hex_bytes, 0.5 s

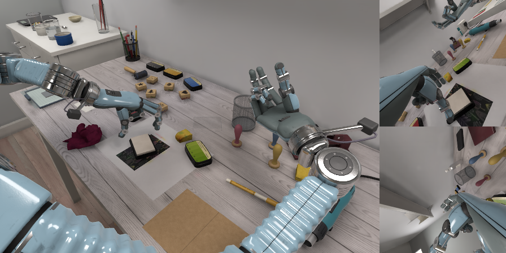R 163 234 506, -37 -83 41, -9 47 88, 108, tips 16 23 126, 26 155 127, 7 155 127, -9 63 72, -20 60 63. L -163 445 592, 0 100 0, -92 0 -39, 88, tips 16 -37 127, 26 -141 127, 7 -141 127, -9 -63 71, -20 -61 62. Camera 1268, -2 60 80, 100 3 0

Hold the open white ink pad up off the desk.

8047FE8038017FF8020008008008008008008008008008008008008008008008008557F3A918008007FE2E88008008008008008007FF7F88008017F480D800800800
